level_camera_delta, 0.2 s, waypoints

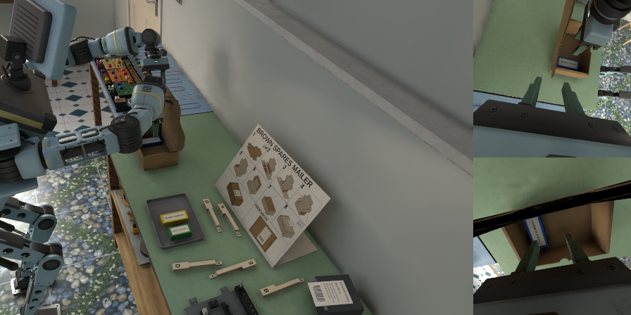R -218 916 1312, 0 100 -1, 45 -1 -89, 52. L -228 813 1494, 24 84 -49, -90 0 -44, 41. Base. Camera 1017, 8 61 79, 99 -14 0

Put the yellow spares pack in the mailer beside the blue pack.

R532495435500500500500 L501500499500500500500 B500500500
